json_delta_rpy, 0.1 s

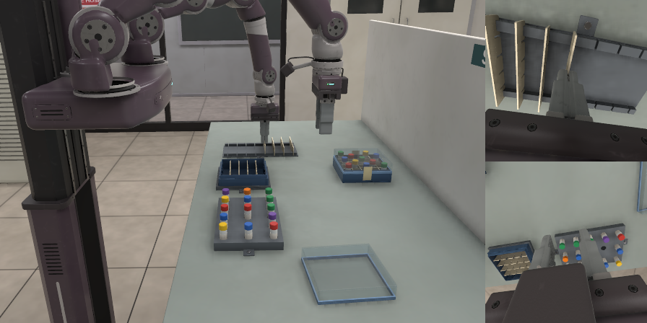R 525 -88 228, 0 0 -100, 0 -100 0, 36. L 414 379 49, 0 0 -100, -100 0 0, 1. Base. Camera 330 -1056 510, 0 94 -35, 100 -1 -1

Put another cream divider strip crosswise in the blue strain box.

{"left": {"position": {"x": -3.7, "y": -11.4, "z": 13.1}, "rotation": {"roll": 0.0, "pitch": 0.0, "yaw": -3.8}, "grip": 0.00}}
